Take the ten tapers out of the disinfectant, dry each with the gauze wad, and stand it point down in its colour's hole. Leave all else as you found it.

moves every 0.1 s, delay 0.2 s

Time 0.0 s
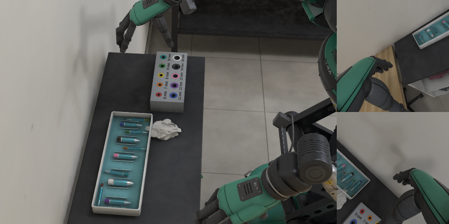C549 R487688469501600500401501488096t515488623i521606624m504606625r487607622l472604602e542678543 L529697357500600500599500511096t515512623i521394624m504394625r487393622l472396602e613705339

hold
R501496500e501495501 L501497500
R501489500e504484503 L501490500e503489499
R502480501500500501500e507472504 L501481500500500501500e505479499
R502474501e509466503 L502474500e506472499
R502471500e509464501 L502471501e504469499
R501475500e508468500 L501474500e504471500
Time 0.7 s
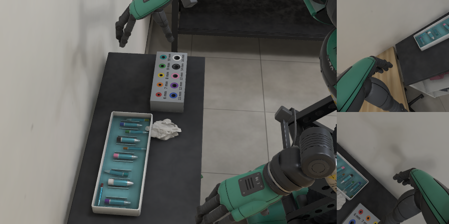C549 R487683469500600500401500488096t515488623i521606624m504606625r487607622l472604602e543672543 L529692357499600500599501511096t515512623i521394624m504394625r487393622l472396602e613701338

R500478500e507471500 L499478500e504473500
R499480500e507474500 L499480500e504476501
R499479500e507473500 L500479500e504475501
R500479500e507472500 L500479500e504475501
R500479500e506473500 L500479500e504475501
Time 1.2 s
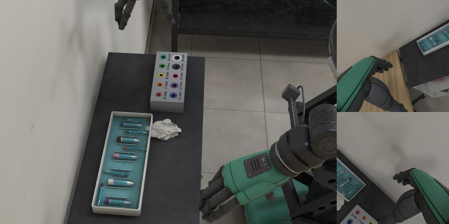C549 R487670469500600500401500488096t515488623i521606624m504606625r487607622l472604602e547656543 L530679357499600500599501511096t515512623i521394624m504394625r487393622l472396602e615686338

R499480500e506473499 L500479500e503475501
R499483500e506474500 L499482500e504476501
R499490500e505479501 L499489500500500499500e505481501
R499497500500500499500e503489501 L499496500e504489500
hold
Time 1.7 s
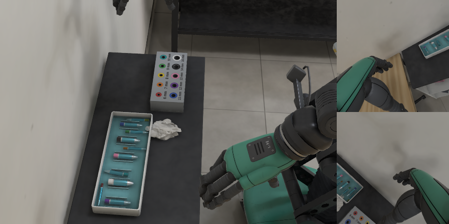C549 R487660469500600500401500488096t515488623i521606624m504606625r487607622l472604602e550641543 L530668357499600500599501511096t515512623i521394624m504394625r487393622l472396602e617673339

hold
hold
hold
B500500498
L501499500 B503501488
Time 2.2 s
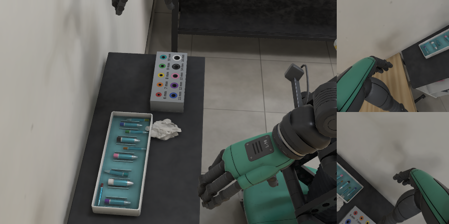C549 R487660469501600500401501487096t515488623i521606624m504606625r487607622l472604602e551639543 L529668357500600500599500511096t515512623i521394624m504394625r487393622l472396602e618670339

B507501471
B511502453
B513502441
B514503438
R500499501 B513502444
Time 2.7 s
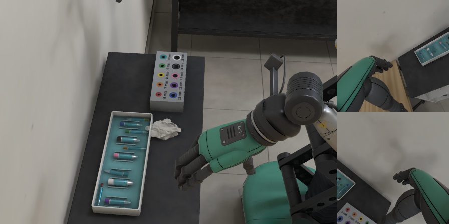C549 R485660482501600501400501497096t515488623i521606624m504606625r487607622l472604602e555638548 L517668367500600500600500501096t515512623i521394624m504394625r487393622l472396602e607670339

B510502458
B505501476
hold
hold
hold
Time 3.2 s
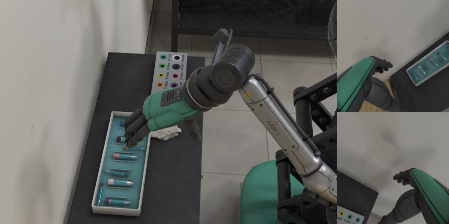C549 R484660503501600500401501512096t515488623i521606624m504606625r487607622l472604602e565638559 L498669384500600499599500486096t515512623i521394624m504394625r487393622l472396602e580670344

hold
hold
hold
L498502502
L495507505500499500500e499499500
